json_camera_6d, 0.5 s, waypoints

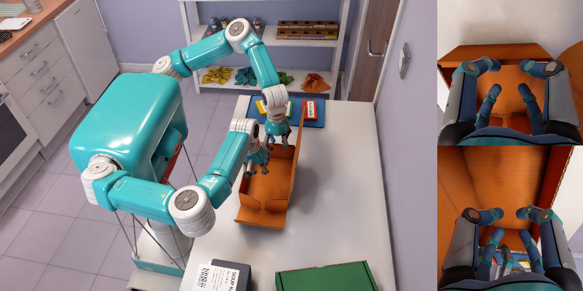R 136 73 1125, 29 55 78, -50 -61 61, 35, tips 0 -21 123, 20 0 123, 0 28 125, -20 0 123. L 212 -5 1216, 16 70 69, 86 -44 25, 40, tips 0 26 123, 25 0 123, 0 -27 123, -25 0 123. Base. Camera 973, -11 -70 -71
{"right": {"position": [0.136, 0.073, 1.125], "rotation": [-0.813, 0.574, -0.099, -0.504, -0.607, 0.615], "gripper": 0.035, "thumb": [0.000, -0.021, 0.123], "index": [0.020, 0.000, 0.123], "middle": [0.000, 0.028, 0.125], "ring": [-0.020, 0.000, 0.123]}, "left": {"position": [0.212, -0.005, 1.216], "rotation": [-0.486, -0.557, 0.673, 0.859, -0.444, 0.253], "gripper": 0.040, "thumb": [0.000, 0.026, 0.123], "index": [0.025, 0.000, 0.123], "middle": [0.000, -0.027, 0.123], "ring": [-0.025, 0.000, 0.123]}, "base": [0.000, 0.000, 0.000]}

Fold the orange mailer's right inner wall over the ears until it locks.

{"right": {"position": [0.128, 0.133, 1.057], "rotation": [-0.831, 0.538, -0.139, -0.510, -0.639, 0.575], "gripper": 0.044, "thumb": [0.000, -0.030, 0.123], "index": [0.030, 0.000, 0.123], "middle": [0.000, 0.029, 0.123], "ring": [-0.030, 0.000, 0.123]}, "left": {"position": [0.196, 0.069, 1.232], "rotation": [-0.486, -0.581, 0.653, 0.864, -0.434, 0.256], "gripper": 0.037, "thumb": [0.000, 0.025, 0.123], "index": [0.026, 0.000, 0.123], "middle": [0.000, -0.025, 0.123], "ring": [-0.026, 0.000, 0.123]}, "base": [0.000, 0.000, 0.000]}
